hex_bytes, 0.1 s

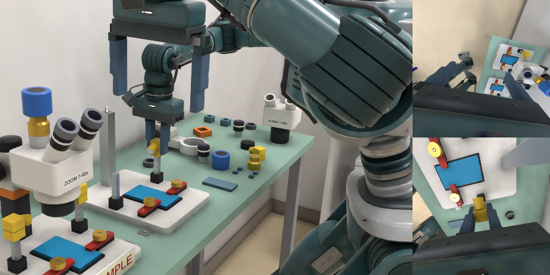R -93 453 1143, 0 100 0, -88 0 48, 25. L -56 189 668, -1 100 1, -87 -1 48, 110. Base. Camera 541, 2 35 94, 100 -4 0

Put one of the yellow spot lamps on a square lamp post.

7F580882E800800800FFF800800800800800800000800800800
